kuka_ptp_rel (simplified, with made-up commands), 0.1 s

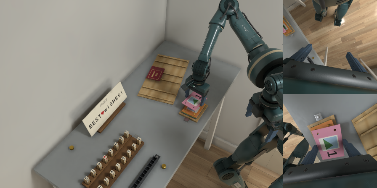R joints -19 123 -2 132 -80 53 14, 309 -338 70, 0 0 -100, 50 -87 0, 79. L joints 125 26 -81 114 -51 98 -87, 284 53 320, 0 0 -100, 0 100 0, 110. Torso joints 351. Base. Camera 880 534 1155, -22 -66 -72, -95 32 0

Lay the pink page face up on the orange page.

R: PTP_REL {A1 -2.31, A2 0.33, A3 1.42, A4 -0.10, A5 -0.92, A6 -0.78, A7 -0.63}
R: GRIP(74.3)
